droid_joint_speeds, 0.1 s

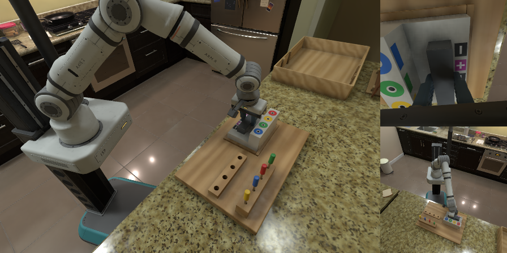R joints -14 45 84 18 43 -66, 684 202 79, 11 24 -96, -92 39 -1, 30. Torso joints 554. Camera 665 -398 601, -25 68 -69, 96 29 -7

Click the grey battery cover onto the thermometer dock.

[0.00, -0.21, 0.06, -0.05, 0.12, 0.06, 0.79, -0.001]
